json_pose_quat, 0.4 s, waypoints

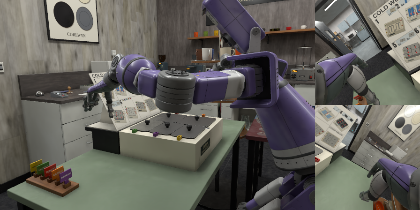R 434 -402 243, 17 -2 -99, 98 -9 17, 32, tips 16 15 124, 15 80 125, 6 44 75, -10 40 66. L 584 365 236, 17 2 -99, -98 -9 -17, 96, tips 15 12 123, 23 -102 126, 6 -105 125, -10 -40 66. Base. Camera -65 983 426, 51 -84 -19, -85 -52 -2
{"right": {"position": [0.434, -0.402, 0.243], "rotation": [0.064, 0.736, 0.672, 0.058], "gripper": 0.032, "thumb": [0.016, 0.015, 0.124], "index": [0.015, 0.080, 0.125], "middle": [0.006, 0.044, 0.075], "ring": [-0.010, 0.040, 0.066]}, "left": {"position": [0.584, 0.365, 0.236], "rotation": [0.064, -0.736, 0.672, -0.058], "gripper": 0.096, "thumb": [0.015, 0.012, 0.123], "index": [0.023, -0.102, 0.126], "middle": [0.006, -0.105, 0.125], "ring": [-0.010, -0.040, 0.066]}, "base": [0.000, 0.000, 0.000]}

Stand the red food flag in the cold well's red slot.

{"right": {"position": [0.434, -0.401, 0.243], "middle": [0.006, 0.044, 0.074], "ring": [-0.010, 0.041, 0.065]}, "left": {"position": [0.606, 0.430, 0.191], "rotation": [0.056, -0.730, 0.679, -0.051], "gripper": 0.068, "thumb": [0.015, -0.007, 0.125], "index": [0.024, -0.089, 0.125], "middle": [0.006, -0.085, 0.125]}}
